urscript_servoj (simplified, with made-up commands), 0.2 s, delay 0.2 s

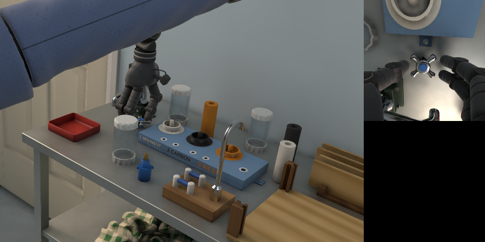R joints 110 21 -117 95 -70 17 -16, 807 -58 844, 0 0 -100, -100 3 0, 54, tips 0 -39 176, 15 37 177, -15 39 178. Torso joints 559. Camera -181 -831 1425, 77 49 -42, 58 -81 11
servoj([1.9225, 0.3624, -2.0334, 1.6527, -1.2166, 0.2945, -0.2738])
rq_move(165)
set_thumb([0.000, -0.039, 0.176])
set_index([0.015, 0.037, 0.177])
set_middle([-0.015, 0.039, 0.178])
set_torso([0.559])

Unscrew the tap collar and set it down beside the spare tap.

servoj([1.9402, 0.3665, -2.0155, 1.6537, -1.2402, 0.3130, -0.2390])
rq_move(160)
set_thumb([0.000, -0.040, 0.176])
set_index([0.015, 0.039, 0.177])
